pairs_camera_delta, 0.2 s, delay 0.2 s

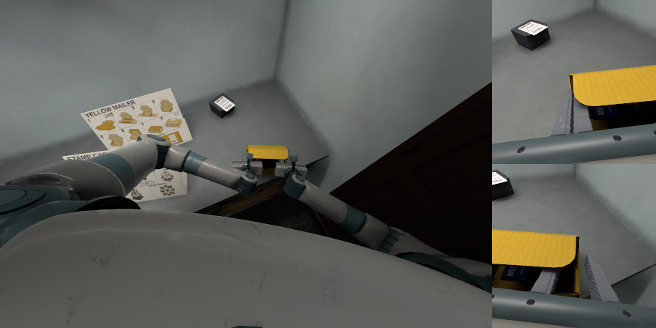R 199 -36 866, 6 -46 89, 99 10 -1, 42. L 9 -46 870, 3 -46 89, 100 0 -3, 1. Base. Camera 874, 0 -45 -89

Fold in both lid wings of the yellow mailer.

R: position x=+0 y=+15 z=-29 rotation rx=-0.1 ry=+0.0 rz=+0.0 grip=+4 | L: position x=+0 y=+1 z=+1 rotation rx=-0.2 ry=+0.1 rz=+0.0 grip=-1 | base forward=+0 left=+0 turn_left=+0.0
